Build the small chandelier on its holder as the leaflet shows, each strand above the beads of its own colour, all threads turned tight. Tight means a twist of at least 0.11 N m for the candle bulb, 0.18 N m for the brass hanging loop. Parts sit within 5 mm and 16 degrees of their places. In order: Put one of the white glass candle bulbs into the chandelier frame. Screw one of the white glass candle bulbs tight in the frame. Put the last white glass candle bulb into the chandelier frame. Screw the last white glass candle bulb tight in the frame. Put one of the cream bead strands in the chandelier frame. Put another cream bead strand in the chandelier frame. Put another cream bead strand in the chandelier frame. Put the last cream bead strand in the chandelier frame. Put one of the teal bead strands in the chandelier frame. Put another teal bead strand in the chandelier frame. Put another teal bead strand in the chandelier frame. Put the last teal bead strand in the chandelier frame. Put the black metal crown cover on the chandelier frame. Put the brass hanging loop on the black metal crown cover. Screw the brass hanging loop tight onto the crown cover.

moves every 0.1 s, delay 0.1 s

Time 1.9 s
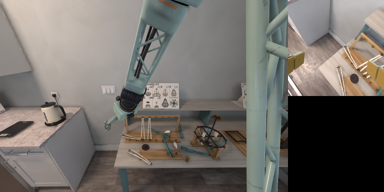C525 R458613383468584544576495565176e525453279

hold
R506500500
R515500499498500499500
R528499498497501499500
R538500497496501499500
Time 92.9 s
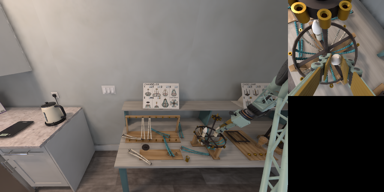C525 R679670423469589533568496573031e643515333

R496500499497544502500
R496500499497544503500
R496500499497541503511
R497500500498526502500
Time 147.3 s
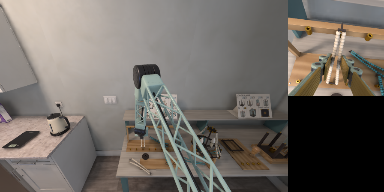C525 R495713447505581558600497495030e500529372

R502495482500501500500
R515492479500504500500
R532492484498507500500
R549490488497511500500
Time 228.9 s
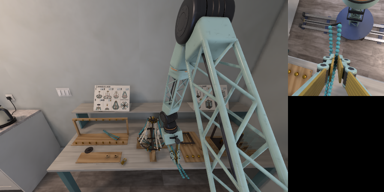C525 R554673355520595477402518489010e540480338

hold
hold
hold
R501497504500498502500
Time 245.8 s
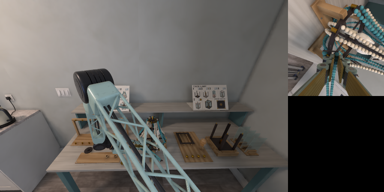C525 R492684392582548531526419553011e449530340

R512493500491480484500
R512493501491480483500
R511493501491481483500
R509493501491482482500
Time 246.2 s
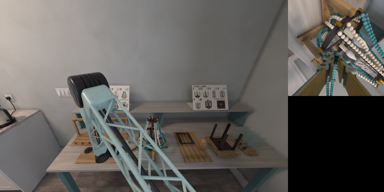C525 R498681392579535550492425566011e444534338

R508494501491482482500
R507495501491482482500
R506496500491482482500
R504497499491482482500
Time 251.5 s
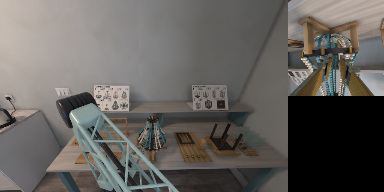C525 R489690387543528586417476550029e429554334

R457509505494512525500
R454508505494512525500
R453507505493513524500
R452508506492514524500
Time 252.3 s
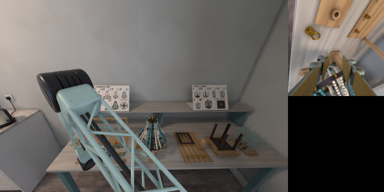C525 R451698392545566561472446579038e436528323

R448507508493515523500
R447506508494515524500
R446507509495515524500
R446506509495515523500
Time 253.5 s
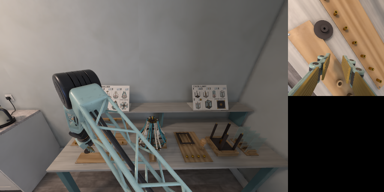C525 R382705402498595530569480569038e440530330

R454502513498514522500
R461504514499512519500
R471510514499509515500
R484516510
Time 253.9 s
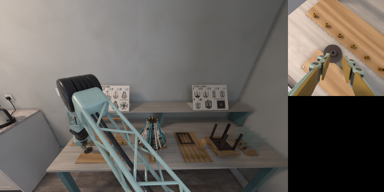C525 R364705407479593530584502554038e439534332

R494517507500501505500
R500513503
hold
hold
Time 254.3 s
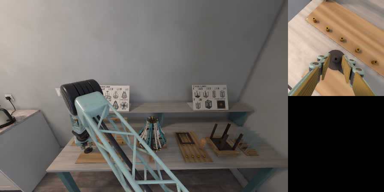C525 R360710410474592531585507552038e438540335

hold
hold
R499506502
R497512503501500499500
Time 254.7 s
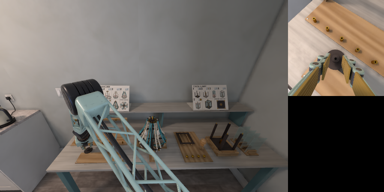C525 R361711410474591531585507552038e438540336

R495518505
R495518505
R496515506
R497511504
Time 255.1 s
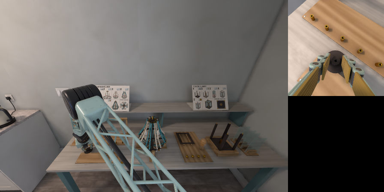C525 R359717411475592531585506552038e436546337

hold
R499502501
hold
hold
R500501500500500500484
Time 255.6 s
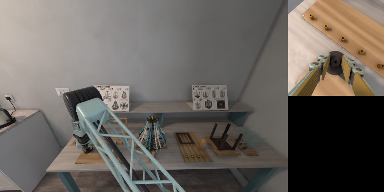C525 R358719412474591531585506552038e435549338

hold
hold
hold
hold
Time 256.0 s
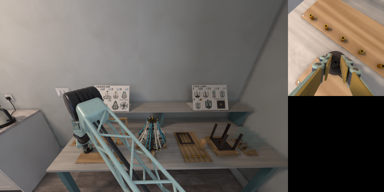C525 R358719412474591531585506552027e435549338

hold
R500501501500500500492
hold
R500498501
R500494500
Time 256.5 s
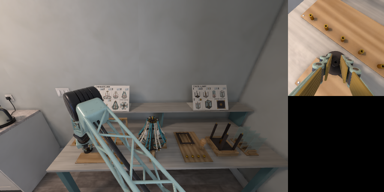C525 R358719412474591531585506552027e435549338

R500488500
R500483500
R500481500
R500481499
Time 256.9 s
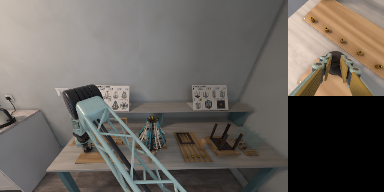C525 R358715412474591532585506552027e436546337

R500485499
R500493500
hold
hold
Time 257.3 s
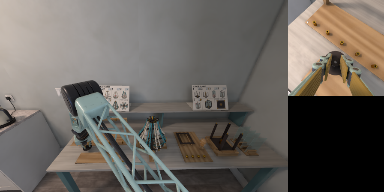C525 R358709412474591531585506552027e437542336

hold
R502490500
R505480500500501500500
R517471502499503499500
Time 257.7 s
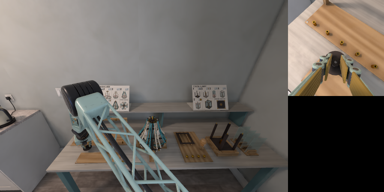C525 R359709412474591531585506552027e438541335

R530471504498505498500
R543470505498506497500
R551466504498507497500
R555464504497508497500
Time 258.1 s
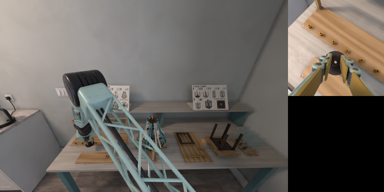C525 R369697413477592532588506547027e445529334

R557465504497509496500
R558465504497509495500
R558465504498509495500
R558465504498508496500
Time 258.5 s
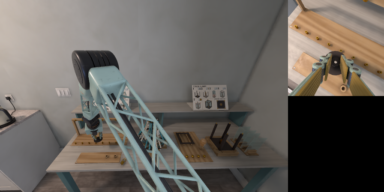C525 R392682415482593532593505537027e459512333

R557466504499509496500
R557466504499509496500
R557465504500509496500
R558465505500509496500
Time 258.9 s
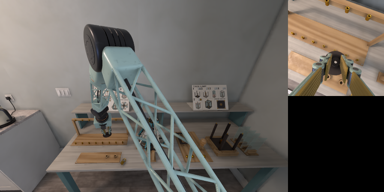C525 R415668416488594533596503526027e473498330

R558465505501509497500
R558466505501509497500
R558466504501508497500
R558466504502508497500
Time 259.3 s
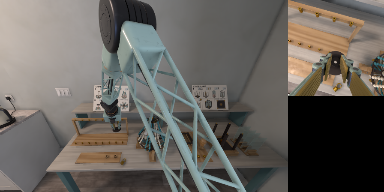C525 R439653418494593536599501515027e488485325

R558466504502509497500
R558466504503509498500
R559467505503509498500
R560469505503509498500
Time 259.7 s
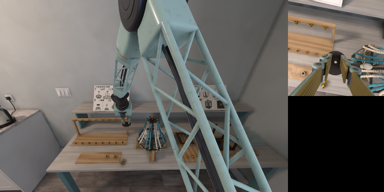C525 R462640419499592539600500504027e503474318

R560470505503510498500
R561471506504510498500
R561472506504510498500
R561474505504509498500
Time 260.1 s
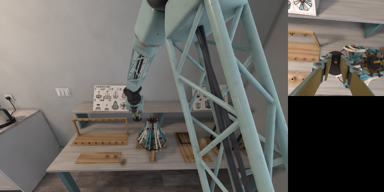C525 R486627421504590544600500492027e517466310

R559476504503509498500
R554480503503509498500
R545486502503508499500
R528500502
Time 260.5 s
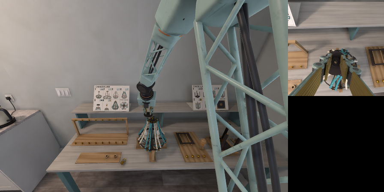C525 R510618422509588547598501481027e529460303

R512511501501503498500
R502512501
R500505500
hold
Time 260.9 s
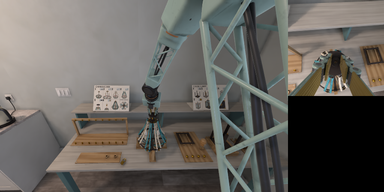C525 R518620422512587548597500476027e531460303

hold
hold
hold
R500501500
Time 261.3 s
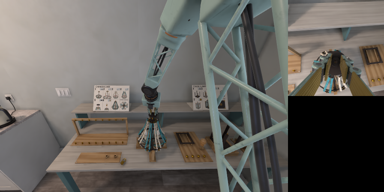C525 R518620423512587548597500476027e530461304

R500504500
R500505500
R500506501
R500505500
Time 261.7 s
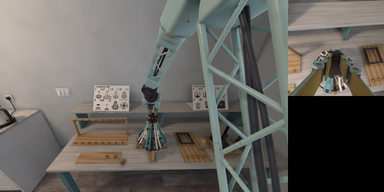C525 R518621423512587548597500476027e530461305

R500505500
R500505500
R500505500
R500506500
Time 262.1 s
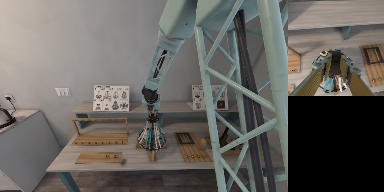C525 R518623423512587548597500476027e529462306

R500506500
R500506500
R500506500
R500506500
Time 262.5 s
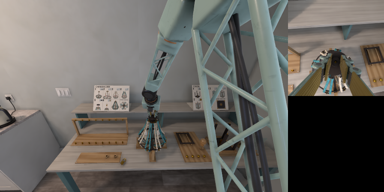C525 R518626423512587548597500476027e529463308

R500506500
R500505500
R500505500
R500506500
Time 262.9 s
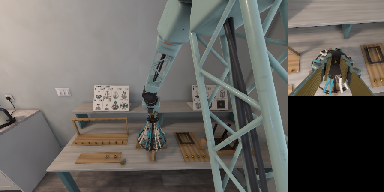C525 R518628423512587548597500476027e528464310

R500506500
R500505500
R500505500
R500505500
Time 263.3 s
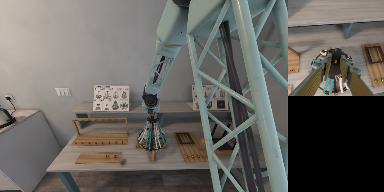C525 R517630423512587548597500476027e528464311

hold
hold
R500500500500500500500
hold
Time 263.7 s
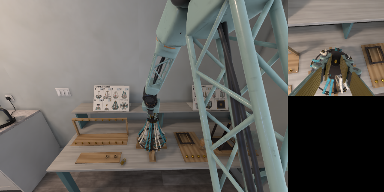C525 R517631423512587549597500476027e528465312

hold
hold
R500500501500500500511
hold
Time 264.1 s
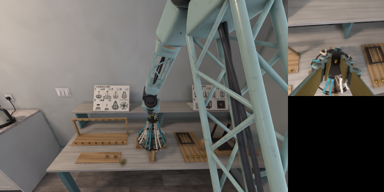C525 R517631423512587549597500476027e528465312

hold
hold
hold
hold
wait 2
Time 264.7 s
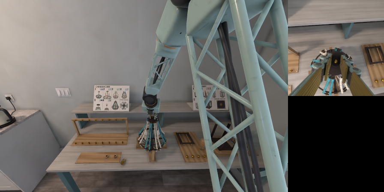C525 R517631423512586549597500476029e528465312

hold
R499495496
R498489491
R495487483498501501500
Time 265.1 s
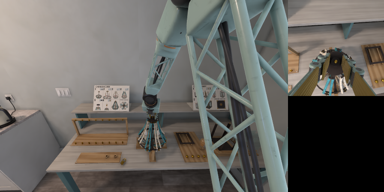C525 R517630422512586549597500476038e528464311

R491492477496503501500
R484505469492506501500
R477517462488508502500
R471530461484508503500
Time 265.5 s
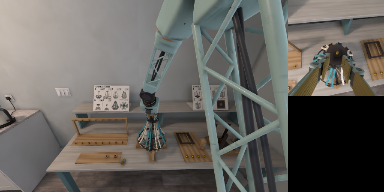C525 R514627414513589544596500472038e527461305

R468539464483507504500
R465545471482507506500
R464549478483506507500
R464552483483506508500
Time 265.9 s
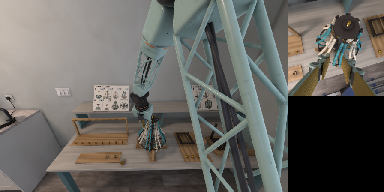C525 R501641399513596524592497462038e519466312

R464553486484505509500
R464552488485505510500
R464552489485505510500
R463552490486505511500
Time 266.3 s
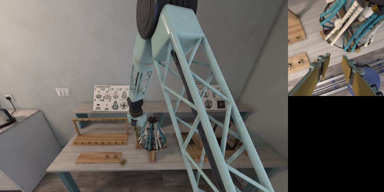C525 R487662393505600503589497455038e509480330

R462552491486504511500
R463551491487505511500
R462552492487505511500
R464550492487505512500
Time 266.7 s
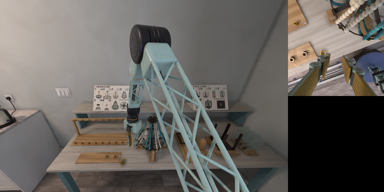C525 R472683389494598483586497449038e501498348

R464549493487505512500
R469544494490504511500
R475538493493504509500
R483529492496503507500
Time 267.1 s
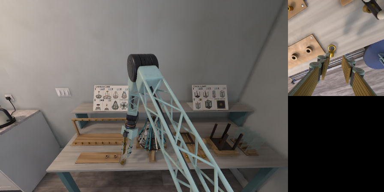C525 R457703386481593467583497445038e495519363

R490523493
R496514496
R499506498
hold
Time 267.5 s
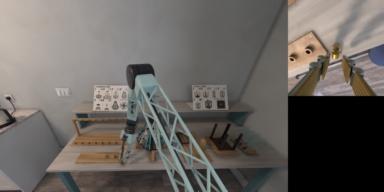C525 R453712383476590464582499443038e493529369

hold
R497505498501499500500
R495511495
R493516493
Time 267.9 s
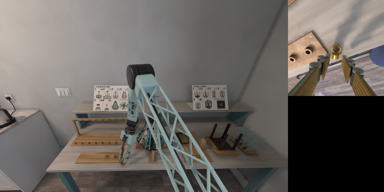C525 R452713383475590465582500443038e492529369

R495516493501499500500
R496513494
R497510496
R499505498500500500500
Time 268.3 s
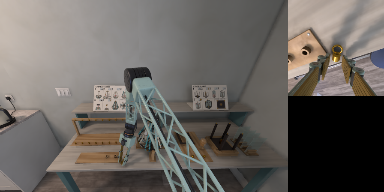C525 R450719380476590465583500444038e489533369

hold
hold
R500501500500500500483
hold
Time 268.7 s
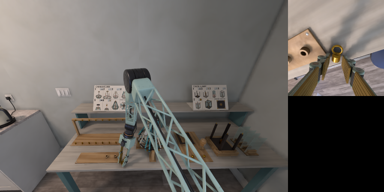C525 R450720380476590465583500444038e488534370

hold
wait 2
R500499500500500500494
hold
R500496500
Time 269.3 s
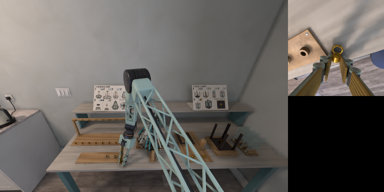C525 R450721380476590465583500444025e488534370

R500491500
R500485500
R500482500
R499481500
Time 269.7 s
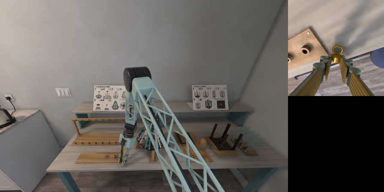C525 R450717380476591465583501444025e489531368

R499482501
R500489500
hold
R500499500
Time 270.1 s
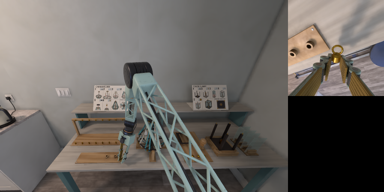C525 R450711380476591465583500444025e490526366

hold
hold
hold
R501491500
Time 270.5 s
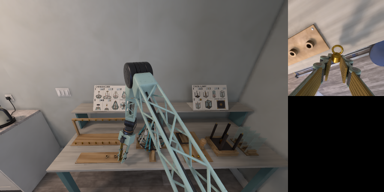C525 R450710380476590465583500444025e490526366

R503480501501500498500
R513471503505499494500
R524468505509499489500
R532462508513498485500
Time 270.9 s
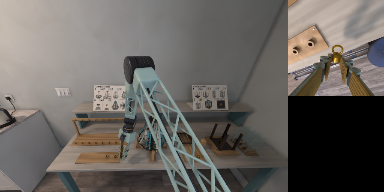C525 R453702381480593469583499445025e492519362

R534457511516498483500
R532456513517497483500
R530457513517498484500
R527460513515498485500
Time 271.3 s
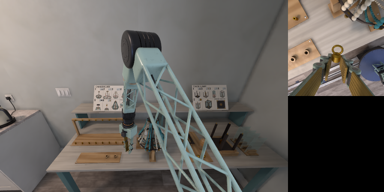C525 R467685385498599490584496445025e494499346

R527462512515498486500
R527464512514498486500
R526463512515498487500
R525463513515498487500
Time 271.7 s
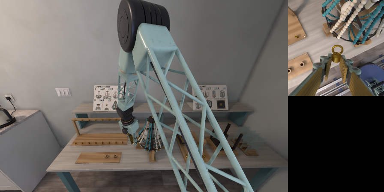C525 R478670390514599510584494446025e496486332

R525462514516498487500
R525461514517499487500
R526460514518499488500
R528459516519498488500
